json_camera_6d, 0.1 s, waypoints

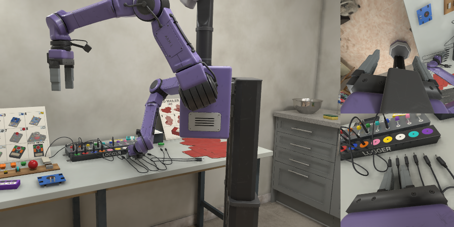R -213 226 1599, -44 40 80, 86 -7 51, 22. L -372 -95 1033, -1 99 16, 8 -16 98, 94. Base. Camera 503, 1 -99 -16
{"right": {"position": [-0.213, 0.226, 1.599], "rotation": [-0.257, -0.914, 0.313, 0.860, -0.068, 0.506], "gripper": 0.022}, "left": {"position": [-0.372, -0.095, 1.033], "rotation": [-0.996, -0.026, 0.081, 0.084, -0.156, 0.984], "gripper": 0.094}, "base": [0.000, 0.000, 0.000]}

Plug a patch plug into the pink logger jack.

{"right": {"position": [-0.214, 0.231, 1.602], "rotation": [-0.259, -0.913, 0.316, 0.859, -0.068, 0.507], "gripper": 0.000}, "left": {"position": [-0.372, -0.095, 1.033], "rotation": [-0.996, -0.025, 0.081, 0.084, -0.156, 0.984], "gripper": 0.094}, "base": [0.000, 0.000, 0.000]}
